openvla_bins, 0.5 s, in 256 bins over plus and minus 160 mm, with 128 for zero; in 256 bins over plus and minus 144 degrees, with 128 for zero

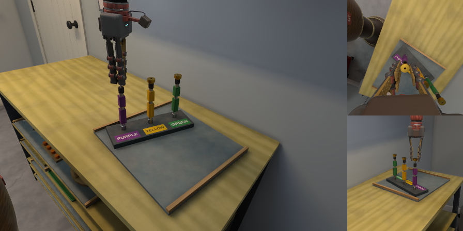R -164 -123 641, -9 83 55, 21 -53 82, 26. Base. Camera 496, 8 -83 -54

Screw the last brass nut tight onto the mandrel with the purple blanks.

126 134 132 128 128 128 39 128 128 128
